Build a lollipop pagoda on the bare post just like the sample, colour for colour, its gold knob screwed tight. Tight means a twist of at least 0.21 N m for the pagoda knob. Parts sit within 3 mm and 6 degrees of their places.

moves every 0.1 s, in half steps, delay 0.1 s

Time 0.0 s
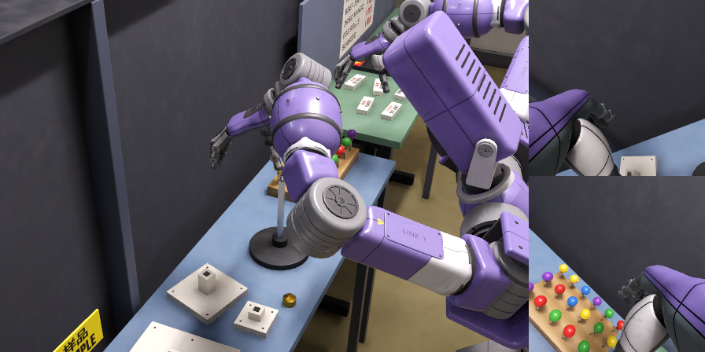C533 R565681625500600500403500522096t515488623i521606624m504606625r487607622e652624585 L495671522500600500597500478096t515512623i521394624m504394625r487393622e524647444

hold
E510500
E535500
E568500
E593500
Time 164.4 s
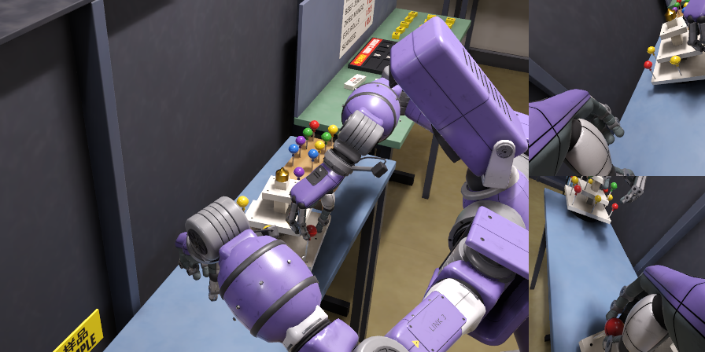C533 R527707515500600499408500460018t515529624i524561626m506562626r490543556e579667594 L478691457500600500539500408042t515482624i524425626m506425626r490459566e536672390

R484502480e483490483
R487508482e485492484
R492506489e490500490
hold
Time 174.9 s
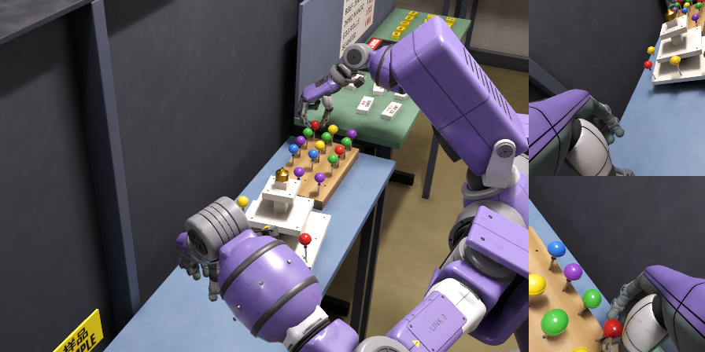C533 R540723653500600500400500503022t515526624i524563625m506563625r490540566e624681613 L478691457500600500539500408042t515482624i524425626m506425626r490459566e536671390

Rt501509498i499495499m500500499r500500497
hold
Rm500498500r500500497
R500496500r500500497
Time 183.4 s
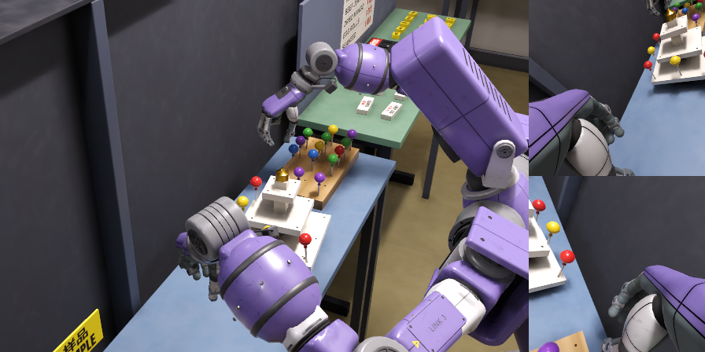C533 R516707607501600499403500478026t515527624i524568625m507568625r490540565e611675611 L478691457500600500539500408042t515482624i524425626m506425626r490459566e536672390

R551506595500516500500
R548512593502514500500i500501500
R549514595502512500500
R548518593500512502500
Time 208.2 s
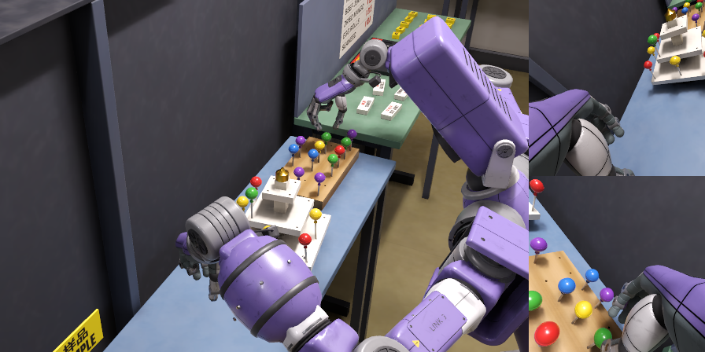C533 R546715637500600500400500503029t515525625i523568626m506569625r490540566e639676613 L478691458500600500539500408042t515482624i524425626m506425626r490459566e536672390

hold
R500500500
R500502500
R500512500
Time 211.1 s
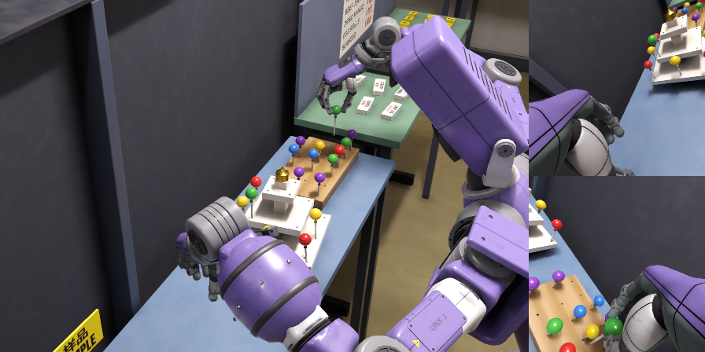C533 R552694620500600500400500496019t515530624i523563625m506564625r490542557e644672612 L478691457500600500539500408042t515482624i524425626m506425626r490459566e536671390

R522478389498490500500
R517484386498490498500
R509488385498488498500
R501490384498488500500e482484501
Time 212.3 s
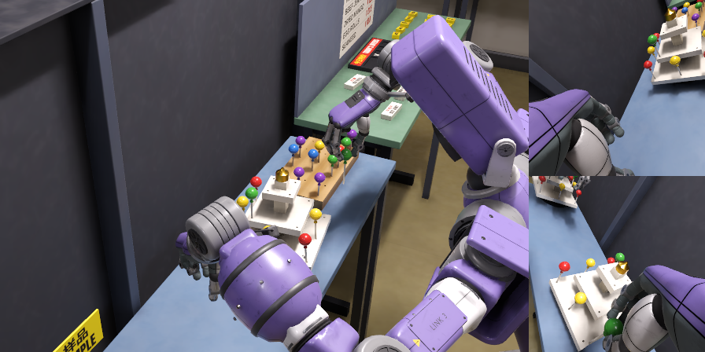C533 R545687551501600500404501473019t515530624i523563625m506564625r490543556e615658609 L478691457500600500539500408042t515482624i524425626m506425626r490459566e536671390

R430498409498490502500
R424502413500490502500
R421502418500492502500e403480443
R418506421498492500500e411486440
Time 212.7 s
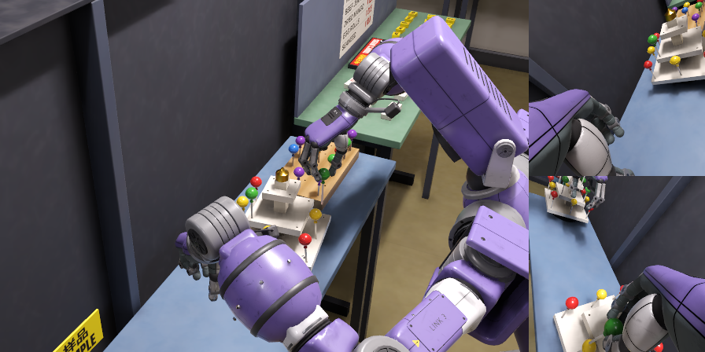C533 R530687532501600500406501466019t515530624i523563625m506564625r490543556e592653599 L478691457500600500539500408042t515482624i524425626m506425626r490459566e536671390

R418510425498492502500
R429522439500494502500
R446528458500496502500
R470520479
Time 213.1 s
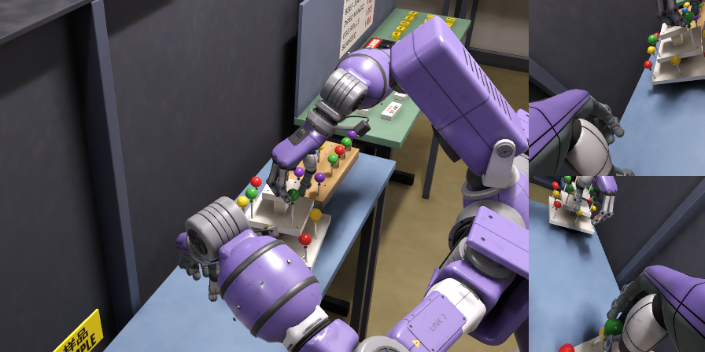C533 R514690517501600500408501462019t515530624i523563625m506564625r490543556e577654588 L478691457500600500539500408042t515482624i524425626m506425626r490459566e536671390

hold
R498500502
hold
R500500502
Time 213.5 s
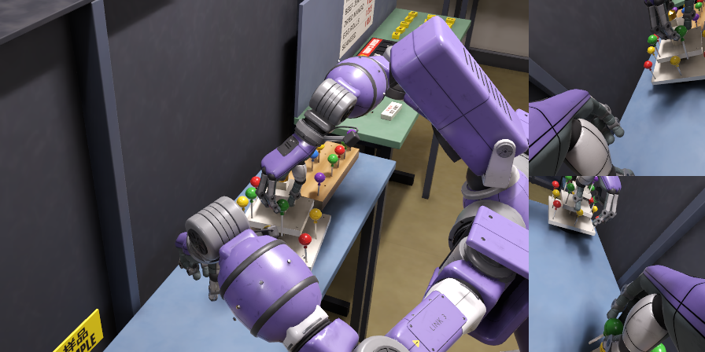C533 R512692515500600500408500461019t515530624i523563625m506564625r490543556e576654587 L478690458500600500539500408042t515482624i524425626m506425626r490459566e536671390

R506494509
R513488518
R521494527
R524502532
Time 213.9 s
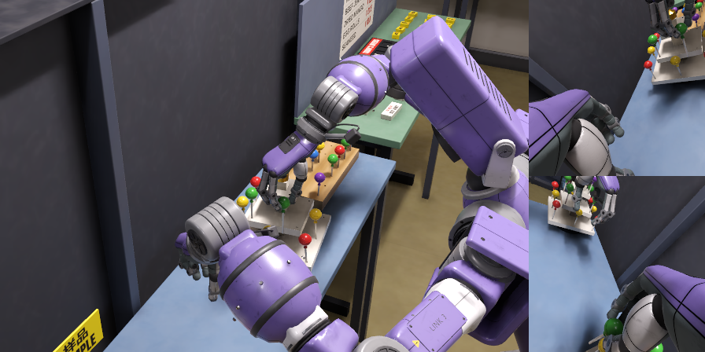C533 R514690518500600500408500461019t515530624i523563625m506564625r490543556e579654590 L478691457500600500539500408042t515482624i524425626m506425626r490459566e536671390

R524504536e533500529
R526502536
R521508527t502510498i500496499
R513518518
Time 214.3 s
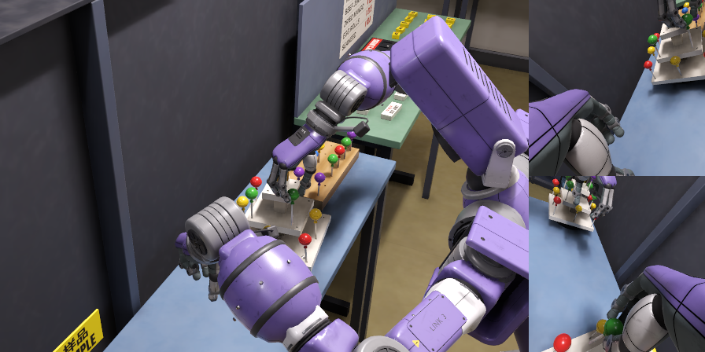C533 R519691525500600500408500461019t515530624i523563625m506564625r490543556e586655596 L478691457500600500539500408042t515482624i524425626m506425626r490459566e536671390

R508518511
R505510507
R503506504
R500508502
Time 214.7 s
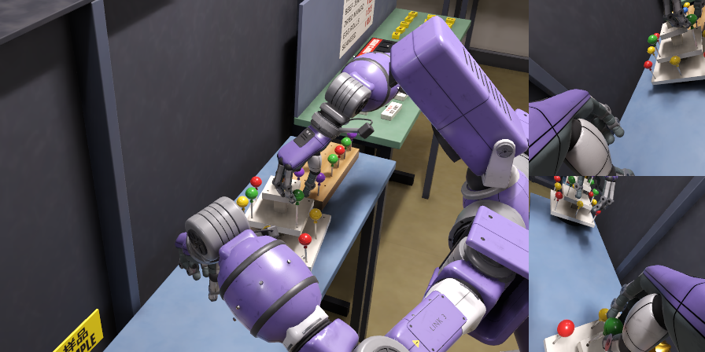C533 R521694527500600500408500461019t515530625i524564626m506564625r490543556e587657597 L478691457500600500539500408042t515482624i524425626m506425626r490459566e536671390

R500510500
R500508500
hold
R500502500
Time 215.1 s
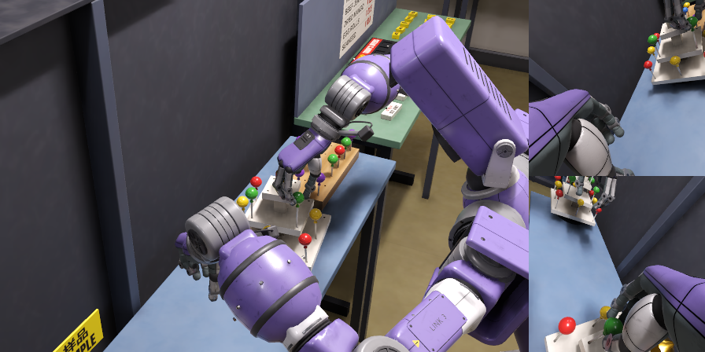C533 R521695527500600500408500461019t515530625i524564626m506564625r490543556e587658598 L478691457500600500539500408042t515482624i524425626m506425626r490459566e536671390

hold
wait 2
R499504494505500503500
R500508488507500507500
R500508490507500507500
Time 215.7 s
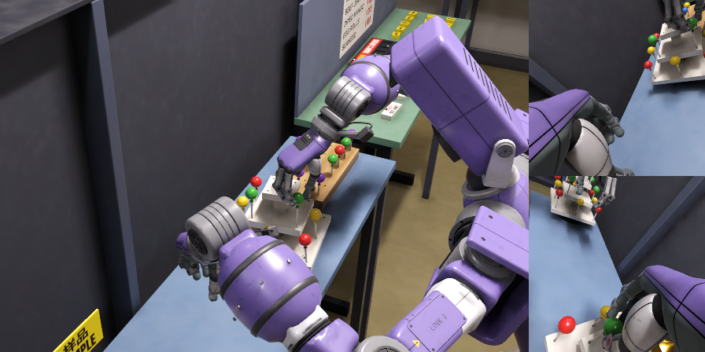C533 R520696527498600502408499461019t515530625i524564626m506564625r490543556e586657597 L478691458500600500539500408042t515482624i524425626m506425626r490459566e536671390

hold
Rt502509497i499494498m500496498
hold
Rt502508498i499495499
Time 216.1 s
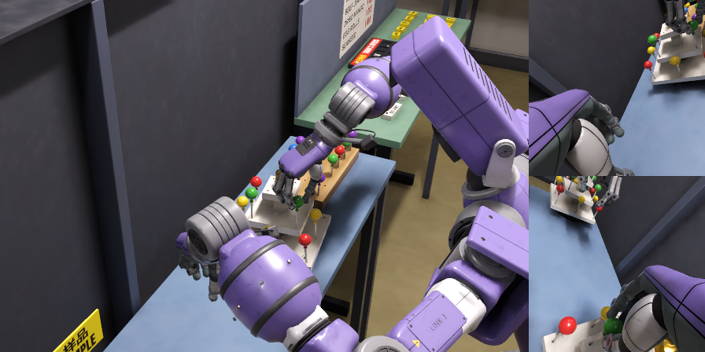C533 R520697526496600504408498461019t516530624i524564626m506564625r490543556e586657597 L478691458500600500539500408042t515482624i524425626m506425626r490459566e536671390

R500504500t501507499m500497499
R500508500t501506499i499496499m500498499r500500501
Rr500499501
Rt500505499r500499502
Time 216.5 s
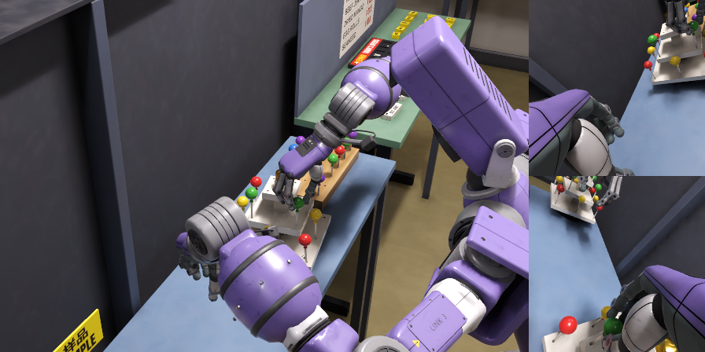C533 R520698526496600504408498461019t516530625i524564626m506564625r490543556e586658597 L478691457500600500539500408042t515482624i524425626m506425626r490459566e536671390

Rm500499500
Rr500500502
Ri499497499
Rr500499501
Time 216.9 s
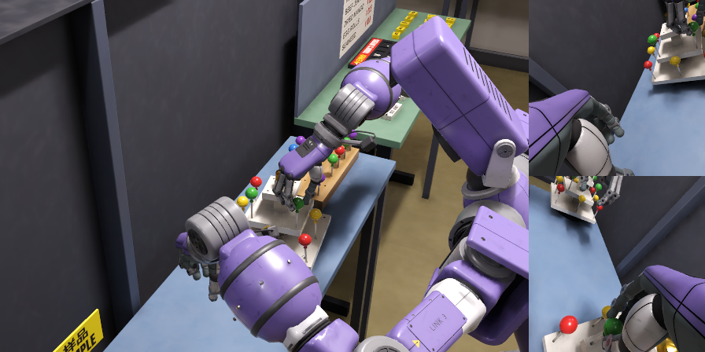C533 R520698526496600504408498461020t515530625i524564626m506564625r490542559e586658597 L478691457500600500539500408042t515482624i524425626m506425626r490459566e536671390

Rr500499501
hold
Rt501503499i500497499
Rt500501500i500499500m500499500
Rt500499500i500501500m500501500
Rt500499500i500502500m500502500
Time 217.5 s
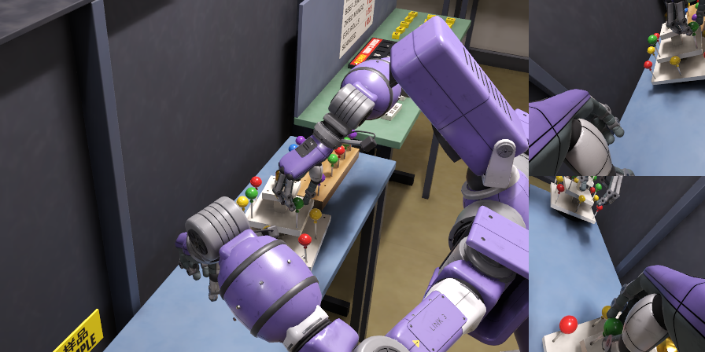C533 R520698526496600504408498461021t515529625i524564626m506565625r490541560e586658597 L478691457500600500539500408042t515482624i524425626m506425626r490459566e536671390

Rt500498500i500502500m500503500
Rt500497500i500503500m500503500
Rt500495500i500505500m500504500
Ri500504500m500502500r500499503
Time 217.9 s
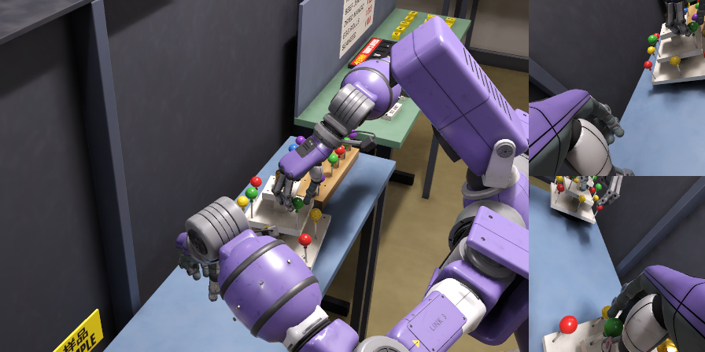C533 R520698526496600504408498461028t515526625i524568626m506568625r490541560e586658597 L478691457500600500539500408042t515482624i524425626m506425626r490459566e536671390

Ri500502500r500499505
hold
Rr500500503
Rr500500502
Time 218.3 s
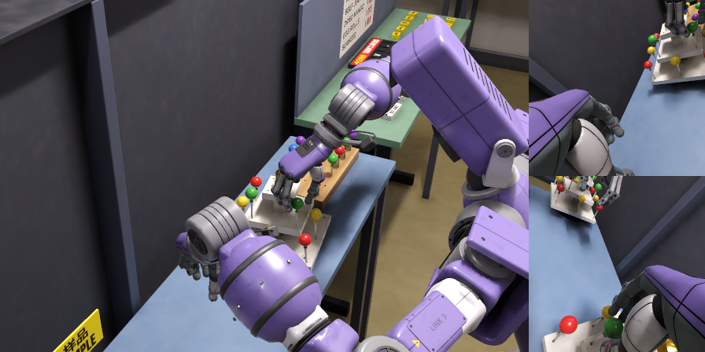C533 R520698526496600504408498461032t515523625i524570626m506569625r490540566e586658597 L478691457500600500539500408042t515482624i524425626m506425626r490459566e536671390

hold
Rt500501500
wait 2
R500494502
R500484502
R503464506500502500500
R506448511500506500500
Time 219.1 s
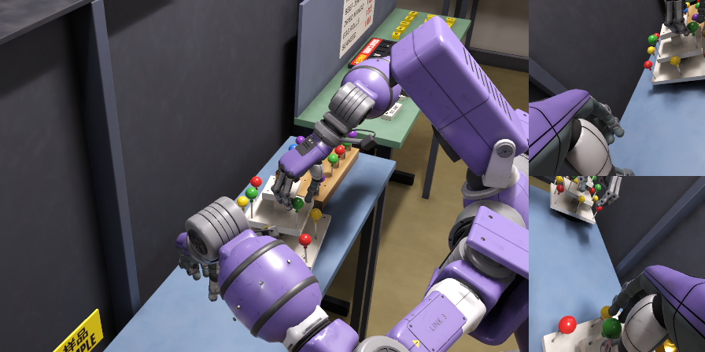C533 R520696526496600504408498461031t515524625i524570626m506569625r490540566e587656597 L478691457500600500539500408042t515482624i524425626m506425626r490459566e536671390

R519444539500516500500e535472512
R531450566500528500500e557472525
R538462581498536498500e566480529
R536472583498538498500t500501500i500498500m500499500
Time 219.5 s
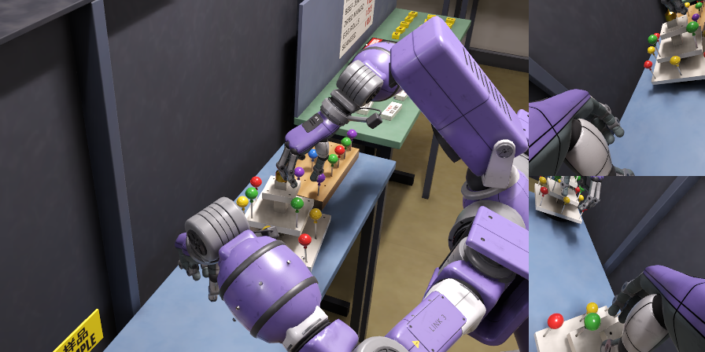C533 R525685536496600504403498475031t515524625i524570626m506569625r490540566e597651601 L478691457500600500539500408042t515482624i524425626m506425626r490459566e536671390

R532488578500536498500
R530498578500538500500
R525510575500538500500
R520518572500538500500
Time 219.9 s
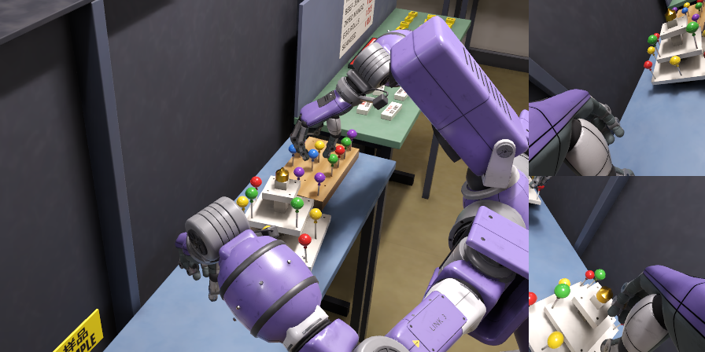C533 R532683552498600503400497502029t515525625i524568626m506568625r490540566e608653606 L478691457500600500539500408042t515482624i524425626m506425626r490459566e536671390

R515524566500538498500e535510514
R513528565500538500500e532508511
R511532563500538500500
R510534561498538500500
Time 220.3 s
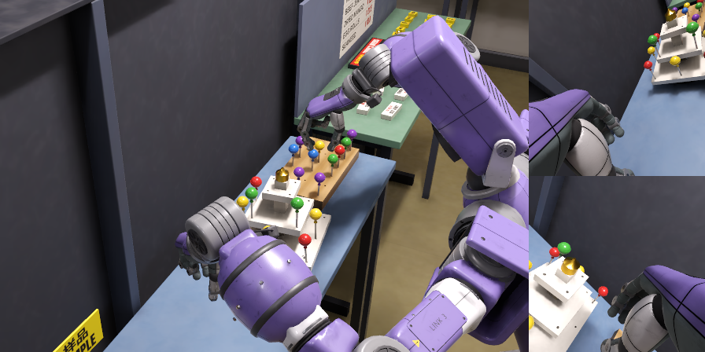C533 R535688567499600503404498529029t515525625i524568626m506568625r490540566e615655609 L478691457500600500539500408042t515482624i524425626m506425626r490459566e536671390

R508534561498538500500
R509534563500538500500
R508532561500536500500
R506534562500538500500
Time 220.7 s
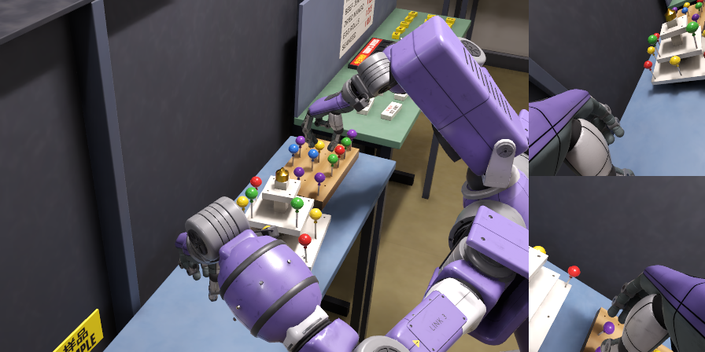C533 R537695579499600502416498554028t515525625i524568626m506568625r490540566e619660611 L478691457500600500539500408042t515482624i524425626m506425626r490459566e536671390

R505534564500538500500
R505532566500538498500e507510503
R507530568498538500500e511508502
R506528572500538500500
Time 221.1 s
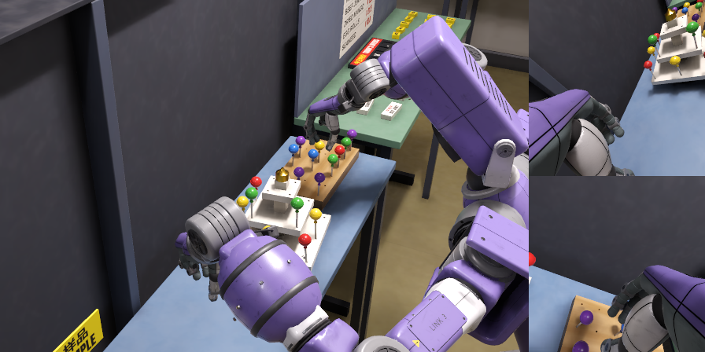C533 R538702593500600501433499575028t515525625i524568626m506568625r490540566e621662612 L478691457500600500539500408042t515482624i524425626m506425626r490459566e536671390

R507528576500538500500
R506530580500538500500
R507532586500538500500
R507534588500536500500
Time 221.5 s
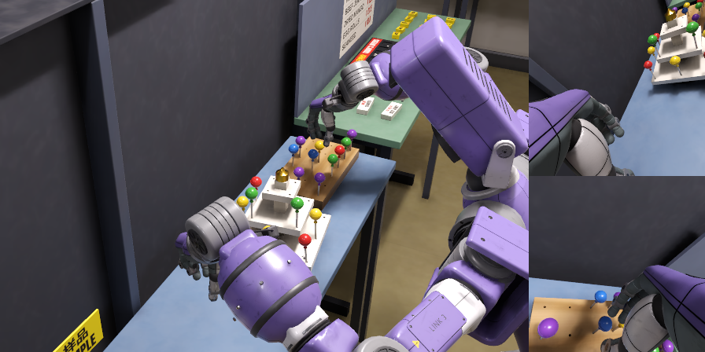C533 R540708609500600500456500590028t515525625i524568626m506568625r490540566e622666612 L478691457500600500539500408042t515482624i524425626m506425626r490459566e536672390

R506536584500534500500e500512502
R506532572500526500500e498504500
R503520540500514502500e498504500
R500508514
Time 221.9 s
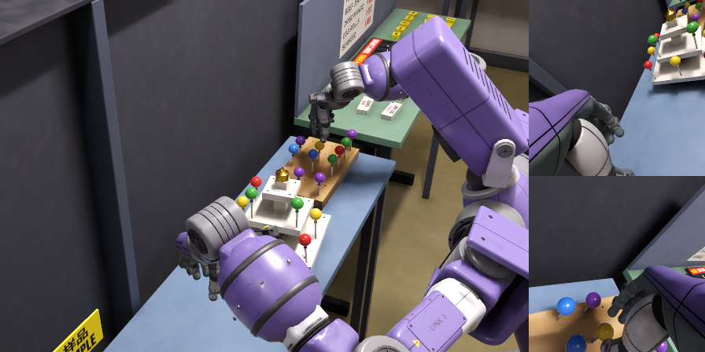C533 R541715625501600500476501597028t515525625i524568626m506568625r490540566e622668613 L478691458500600500539500408042t515482624i524425626m506425626r490459566e536671390

hold
R500498500
hold
hold
R500510498
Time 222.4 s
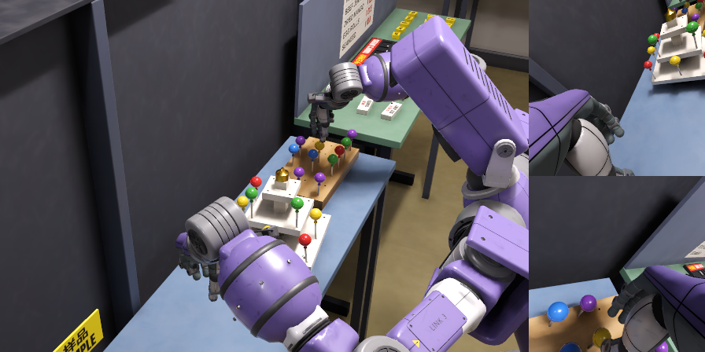C533 R541715626500600500477500597028t515525625i524568626m506568625r490540566e622668613 L478691457500600500539500408042t515482624i524425626m506425626r490459566e536671390

R499520496
R499530496500500498500
R500530498
R500524500
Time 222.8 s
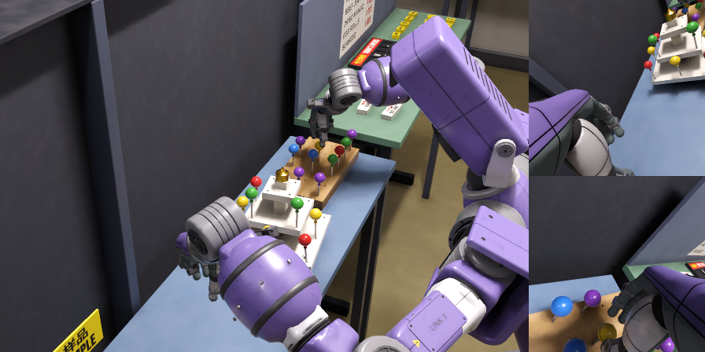C533 R541720625501600500477500597028t515525625i524568626m506568625r490540566e621670613 L478691457500600500539500408042t515482624i524425626m506425626r490459566e536671390

R500518500t500504500i500496500m500498500
R500510500t500506500i500494500m500495500
R500504500t500506500i500494500
Rt500506500i499494500m500495500
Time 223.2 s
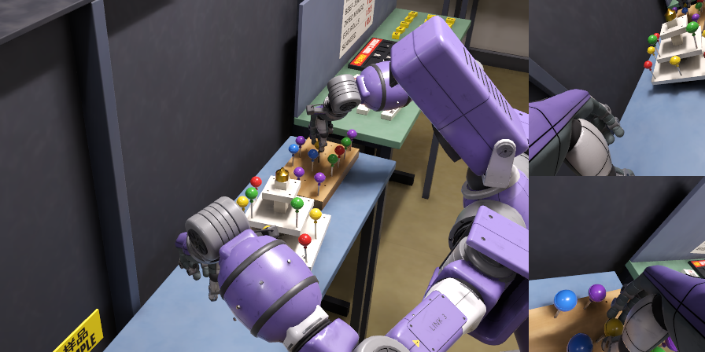C533 R541722625500600500477500597021t515529625i524564626m506565625r490540566e621671613 L478691457500600500539500408042t515482624i524425626m506425626r490459566e536671390

Rt500503499i499498499m500499500
Rt500508498i499497499m500498499r500500499
Rt501511496i499496498m500497498r500500497
hold
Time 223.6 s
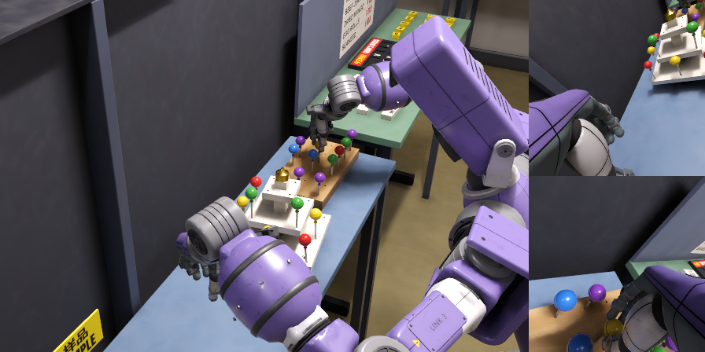C533 R541723625500600500477500597019t515530625i524563626m506565625r490540565e622671613 L478691457500600500539500408042t515482624i524425626m506425626r490459566e536671390

Rt501511497i499493498m500495498r500500497
Rt500510498r500500497
hold
R500496500i499494499r500500497
R500472500
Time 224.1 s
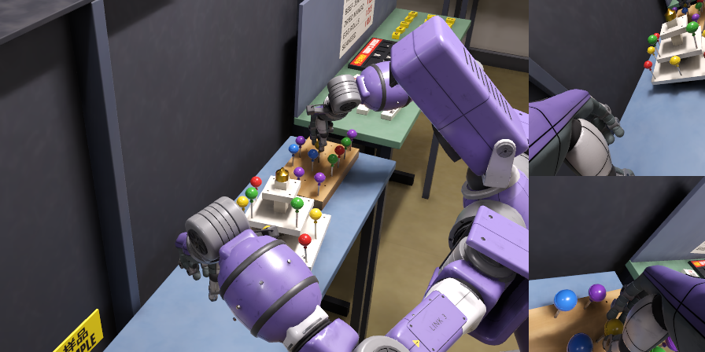C533 R541723625500600500477500597019t515530625i524563626m506564625r490540561e622671613 L478691457500600500539500408042t515482624i524425626m506425626r490459566e536671390

R498444498500498500500t501511497r500501497
R480418489500490500500e489464494
R460408478500480500500
R441414463500472500500i499494498r500501498
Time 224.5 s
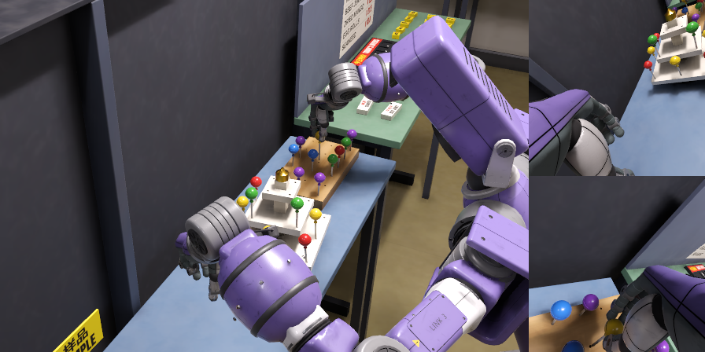C533 R538710624500600500472500596019t515530625i524563626m506564625r490541558e619665612 L478690458500600500539500408042t515482624i524425626m506425626r490459566e536671390

R430432449500468500500
R427450429500464500500
R433470416500464500500r500501499e448478480
R443490406500464502500e452486482
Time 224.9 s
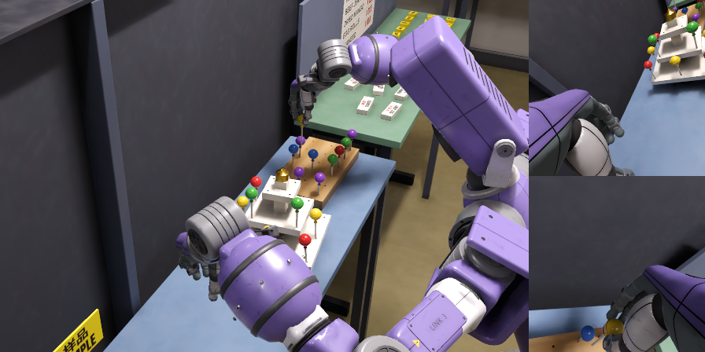C533 R524697612501600500450501587019t515530625i524563626m506564625r490542556e608659608 L478691457500600500539500408042t515482624i524425626m506425626r490459566e536671390

R454502398500462502500e461492484
R469516392500462500500e467498487
R485526391500464500500e476500490
R504534390500466500500
